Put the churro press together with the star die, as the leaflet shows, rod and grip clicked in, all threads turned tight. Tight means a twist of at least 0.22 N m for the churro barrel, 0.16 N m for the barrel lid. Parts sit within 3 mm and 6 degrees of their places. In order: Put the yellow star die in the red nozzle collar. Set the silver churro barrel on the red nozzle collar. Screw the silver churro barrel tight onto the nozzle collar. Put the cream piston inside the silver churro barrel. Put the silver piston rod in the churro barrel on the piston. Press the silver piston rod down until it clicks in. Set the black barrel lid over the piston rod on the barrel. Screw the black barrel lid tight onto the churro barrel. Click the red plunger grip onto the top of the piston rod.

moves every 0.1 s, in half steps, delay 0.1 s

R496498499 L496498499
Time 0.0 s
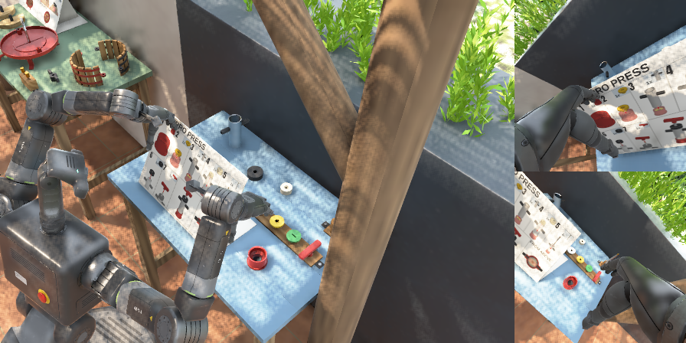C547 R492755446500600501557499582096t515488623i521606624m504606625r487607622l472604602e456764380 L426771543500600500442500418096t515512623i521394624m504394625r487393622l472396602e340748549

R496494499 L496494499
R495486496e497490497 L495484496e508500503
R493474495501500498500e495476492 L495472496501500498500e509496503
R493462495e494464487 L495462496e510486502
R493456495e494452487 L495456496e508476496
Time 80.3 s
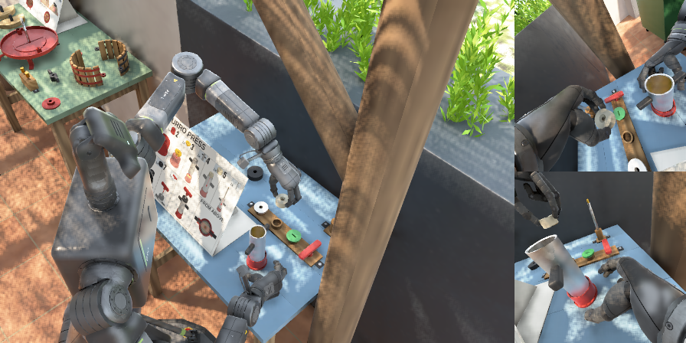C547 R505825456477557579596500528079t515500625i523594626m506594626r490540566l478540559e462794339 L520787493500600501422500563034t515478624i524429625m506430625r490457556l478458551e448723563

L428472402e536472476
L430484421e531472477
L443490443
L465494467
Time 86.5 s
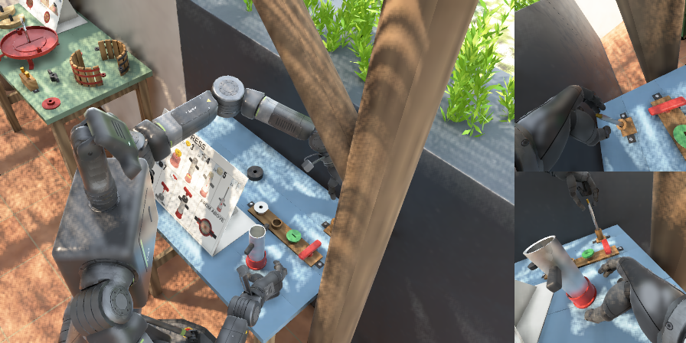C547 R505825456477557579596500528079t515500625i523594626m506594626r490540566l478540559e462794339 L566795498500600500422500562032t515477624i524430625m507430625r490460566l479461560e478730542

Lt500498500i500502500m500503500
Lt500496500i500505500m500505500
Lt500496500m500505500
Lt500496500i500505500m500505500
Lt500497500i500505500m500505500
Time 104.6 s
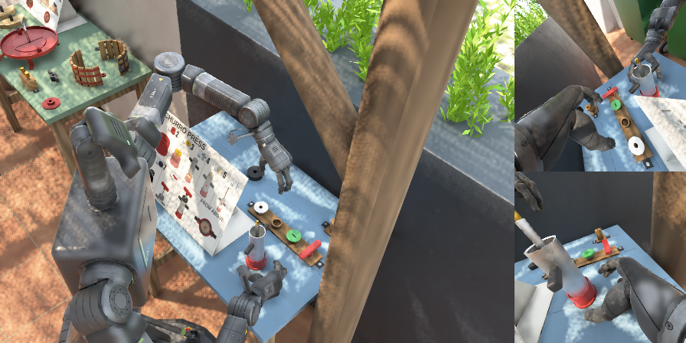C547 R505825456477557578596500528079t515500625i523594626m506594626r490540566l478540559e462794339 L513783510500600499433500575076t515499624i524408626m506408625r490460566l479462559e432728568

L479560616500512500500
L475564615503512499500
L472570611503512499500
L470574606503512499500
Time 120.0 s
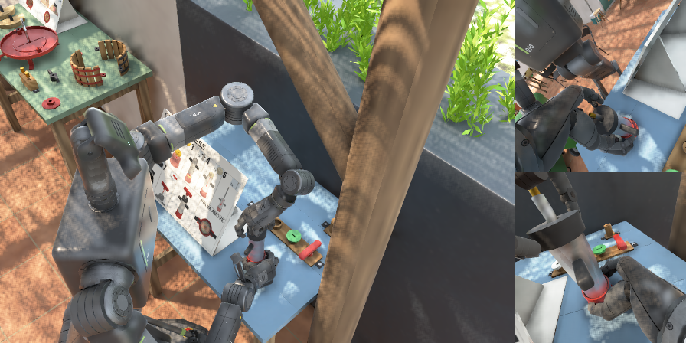C547 R501827468477557579596500528052t515514624i524581625m506581625r490542556l478542551e459801349 L501792469500600500594500535069t515496624i524412626m506411625r490458559l479460554e485728533

L498496499498372499500r500500504
L498496499499374497500r500500502l501500502e417488578
L496498498499382497500r500500502
L497496496498388499500l500500502e433472545
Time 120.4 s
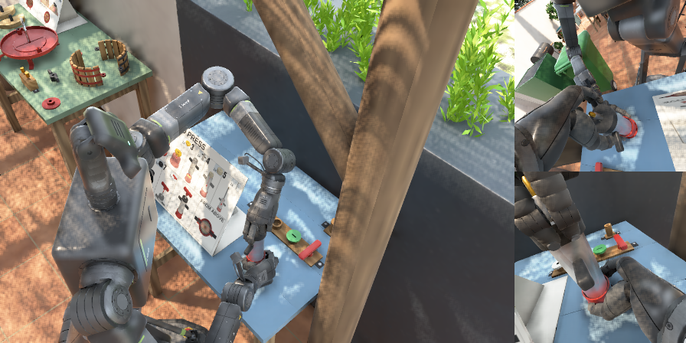C547 R501827468477557578596500528052t515514624i524581625m506581625r490542556l478542551e459801349 L501792469500600501533499594070t515496624i524411625m506411625r490459564l479461558e471727549

L497496496498402499500r500501501
L497496496500418500500r500501501e467460513
L497498496500430500500r500501501
L497498496500434500500e484502510
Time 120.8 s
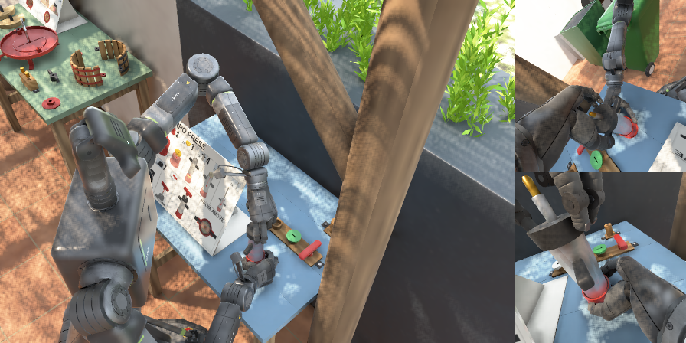C547 R501827468477558578596500528052t515514624i524581625m506581625r490542556l478542551e459801349 L500792469500600500471500596070t515496624i523411625m506411625r490460565l478461559e460720556

L499498497500430500500e490532511
L500498500500424500500
L501498498500422500500
L502498496501416498500
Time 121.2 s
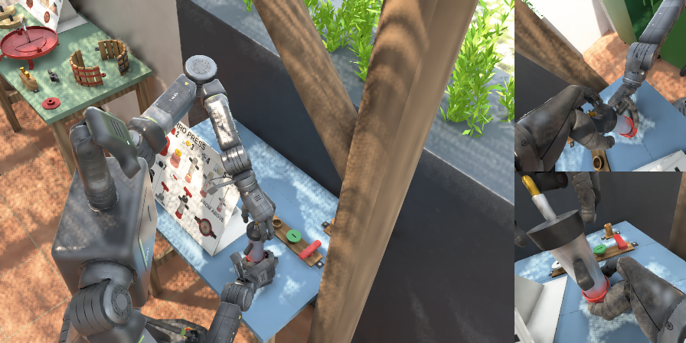C547 R501827468477558578596500528052t515514624i524581625m506581625r490542556l478542551e459801349 L500792469499600500429499571070t515496624i523411625m506411625r490460566l478461559e458723558

L502498496501408498500
L502496496501398498500e581502439
L502498496500388500500
L502498496500378500500e607498390
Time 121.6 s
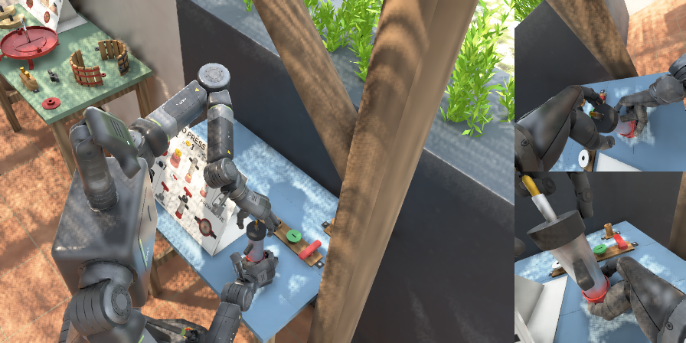C547 R501827468477557578596500528052t515514624i524581625m506581625r490542556l478542551e459801349 L500792469500600500401500514070t515496624i523411625m506411625r490460566l478461559e468725551

Rm500482496r500501499l500500499 L500498496500372500500e601494376
L497498496503372499500e583458367
L496500498504374502500e556418367
L498498499504378502500t500497500i500504500m500503500e532410384
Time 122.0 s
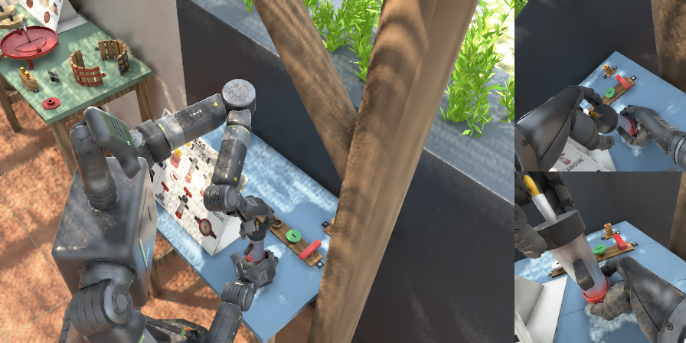C547 R501827468477557579596500528052t515514624i524581625m506581625r490543556l478542551e459801350 L501792468500600499425499434070t515496624i523411625m506411625r490460566l478461559e487723529

L498494499502410501500t500491500i500509500m500508500e514442427
L497496501502448501500t500488500i500513500m500512500
L497498501501472503500t500488500i500512500m500512500e502484479
L493502496500480504500t500501500i500499500m500509500e487422440
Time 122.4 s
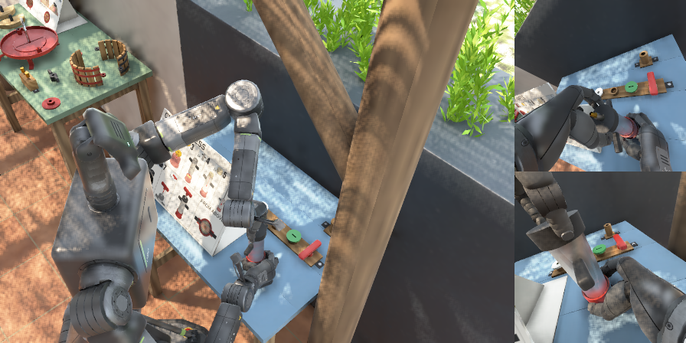C547 R501827468477557579596500528052t515514624i524581625m507581625r490543555l478542550e459801350 L501792468500600500470500405054t515489624i524420625m506420626r490460566l478461559e491711513

L495500497499478502500t501493500i499502500m500502499e463362395
L500498500501474498500t501484498i499506499m500505498r500500497l501499498e461382403
L502496501501478498500t501477497i499510499m500507498e475440443
Lt502479497m499509498r500500497l501499497
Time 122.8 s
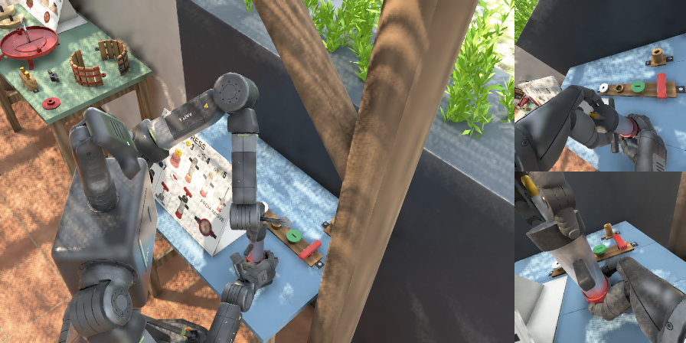C547 R501827468477557579596500528052t515514624i524581626m507581625r490543555l478542550e459801349 L500792468500600500486500401053t515488624i524420625m507420625r490460564l479461558e486692498

Lt502479497i499512499m499511498r500500497
Ll500500498
Lr500500497l500500498
L498496499500504500500
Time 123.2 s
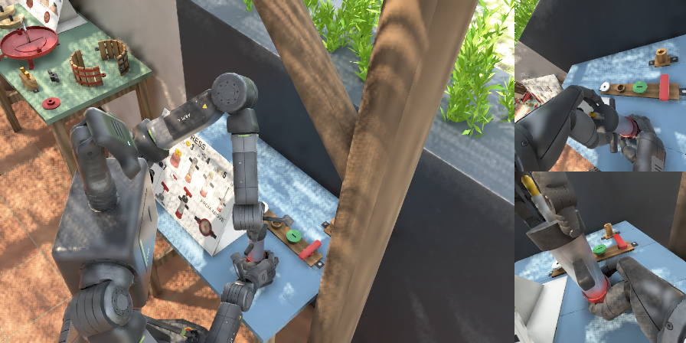C547 R501827468477557578596501528052t515514624i524581626m507581625r490543555l478542550e459801349 L501792468499600500488500401052t514487624i524420626m506420626r490460561l479460555e485690496

L498496499500528500500r500499497l500499498e506514529
Rt504536491 L498498499500560500500e509528554
L497498501500592500500r500499498l500499498e503530571
L497498501498614499500e497550601
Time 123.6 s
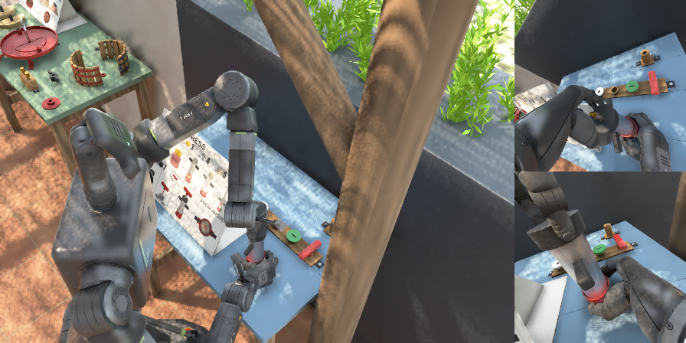C547 R501827468477557579596500528052t515514624i524581626m507581625r490543555l478542550e459801349 L501792468499600500462500407052t515488624i524420626m506421626r490459558l478459553e486692501

L497498501498624499500r499499498l500499498e485562626
L497498501498626499500
L497500501499624497500e439540637
L496498498498626499500
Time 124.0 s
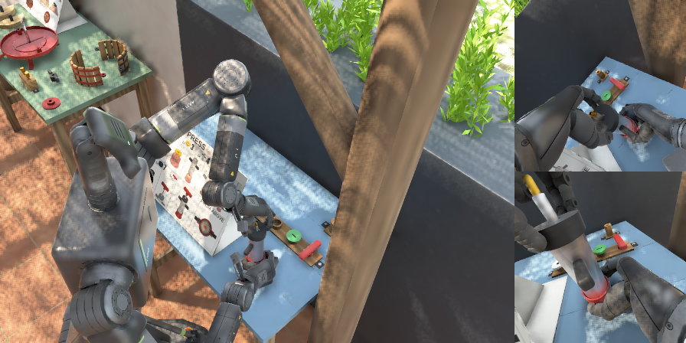C547 R501827468477557579596500528052t515514624i524581626m507581625r490543555l478542550e459801349 L501792469499600500406499467052t515488624i524420626m506421626r490458556l478458551e483701523

L496500498500624500500
L496498498500620500500e410500587
L498498499498596499500
L499498497497572501500
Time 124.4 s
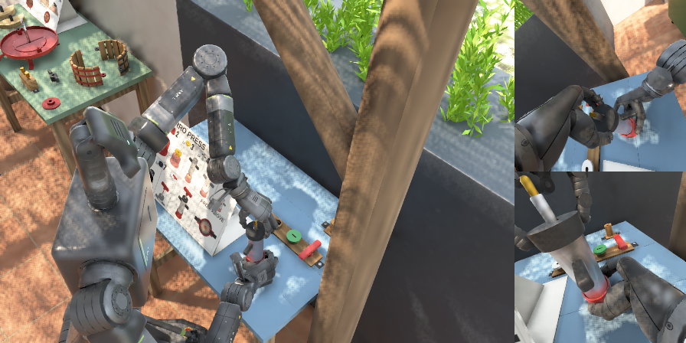C547 R501827468477558579596500528052t515514624i524581626m507581625r490543555l478542550e459801349 L500792469500600501412499547052t515488624i524420626m506421626r490458556l478458551e467706546

L499500497499554502500
L499500497500550500500e488478497
L498498499500548500500e492496503
L498498499500548500500e496510507
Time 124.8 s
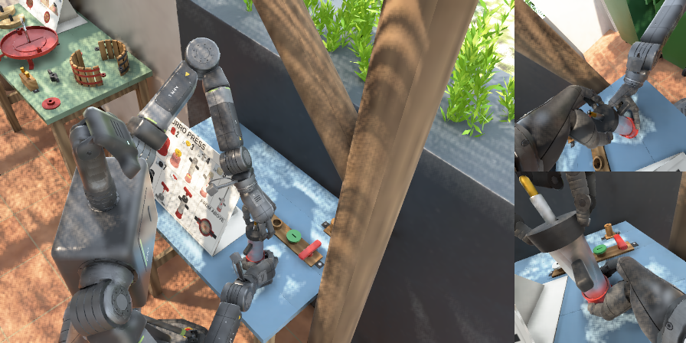C547 R501827468477557579596500528052t515514624i524581626m507581625r490543555l478542550e459801349 L501792469500600500437500577052t515488624i524420626m506421626r490458556l478458551e461701548

L500498500500546500500e500520509
L501500498500546500500e498540521
L497498496500544500500e500564527
L497498496500546500500t500478496m501510497r500499500e502570528
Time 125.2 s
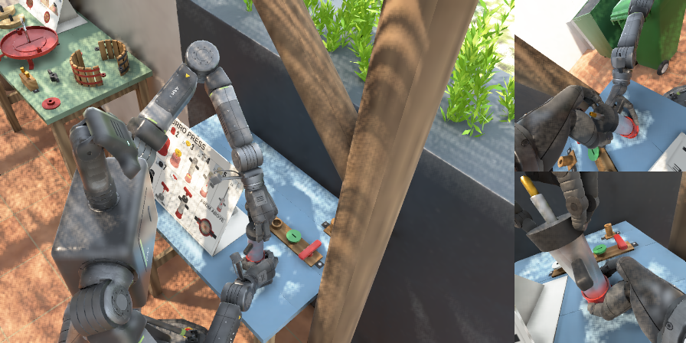C547 R501827468477558579596500528052t516513624i524581626m507581625r490543555l478542550e459801350 L501792469500600500463500593052t515488624i524420626m506421626r490458556l478458551e461705551

L496498498500550500500e509574518
L496498498500570500500e522584506
L498498499500592500500
L499500497500610500500
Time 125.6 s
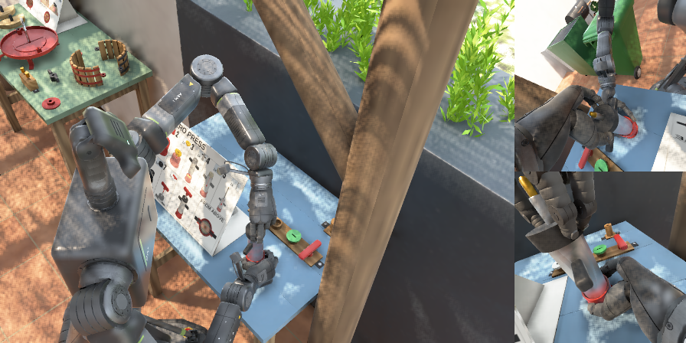C547 R501827468477558579596500528052t515513624i524581626m507581625r490543555l478542550e459801349 L500792469500600500504500600052t514487624i524420626m507421625r490457556l478458551e463720554

L500498496500620500500
L497498496500628500500e582514424
L498498499500626500500
L498498499500628500500e569498414
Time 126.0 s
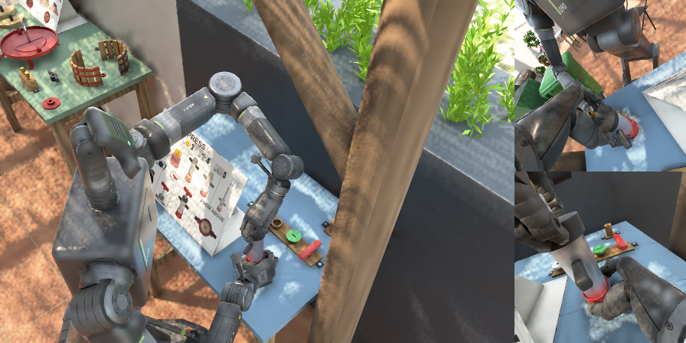C547 R501827468477558579596500528052t516513624i524581626m507581625r490543555l478542550e459801349 L501792469500600499576500565052t514487624i524420626m507421625r490457556l478458551e476727544

L496500498502626501500t502479497m500510498e564488406
L496498498503614499500
L497498501503594499500e532486440
L497498501500560500500
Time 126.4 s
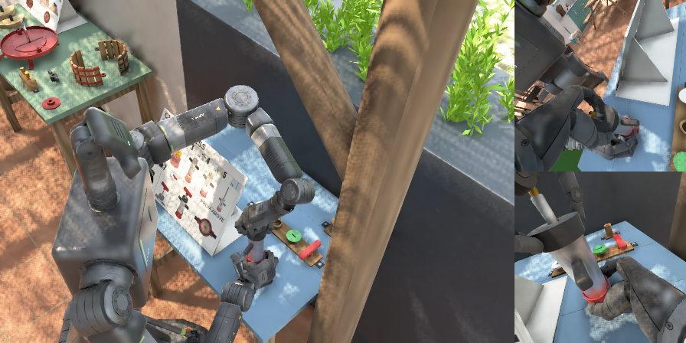C547 R501827468477557579596500528052t516513624i524581626m507581625r490543555l478542550e459801350 L501792468500600500599500489052t514487624i524420626m507421625r490457556l478458551e489726527

hold
hold
hold
hold
